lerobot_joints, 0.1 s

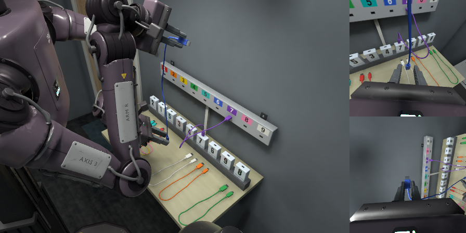R joints 37 -2 -38 136 3 -110 105, 451 15 546, 80 31 -51, -44 -27 -86, 15. L joints 72 22 -144 117 72 -82 -116, 412 63 154, 80 -6 -60, -8 -100 -1, 32. Torso joints 945. Base. Camera 283 -579 796, 20 75 -63, 97 -25 0
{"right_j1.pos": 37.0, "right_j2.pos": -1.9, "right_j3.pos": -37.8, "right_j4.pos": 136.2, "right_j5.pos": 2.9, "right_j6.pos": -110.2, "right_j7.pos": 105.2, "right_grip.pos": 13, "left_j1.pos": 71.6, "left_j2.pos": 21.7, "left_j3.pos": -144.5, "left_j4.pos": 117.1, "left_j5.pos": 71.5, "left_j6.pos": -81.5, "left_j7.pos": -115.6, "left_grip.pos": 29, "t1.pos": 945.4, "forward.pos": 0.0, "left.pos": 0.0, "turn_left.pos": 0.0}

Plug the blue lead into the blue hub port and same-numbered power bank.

{"right_j1.pos": 37.0, "right_j2.pos": -1.8, "right_j3.pos": -38.1, "right_j4.pos": 136.2, "right_j5.pos": 2.9, "right_j6.pos": -110.1, "right_j7.pos": 105.6, "right_grip.pos": 0, "left_j1.pos": 75.6, "left_j2.pos": 15.3, "left_j3.pos": -146.9, "left_j4.pos": 115.7, "left_j5.pos": 64.4, "left_j6.pos": -92.1, "left_j7.pos": -99.0, "left_grip.pos": 29, "t1.pos": 946.2, "forward.pos": 0.0, "left.pos": 0.0, "turn_left.pos": 0.0}
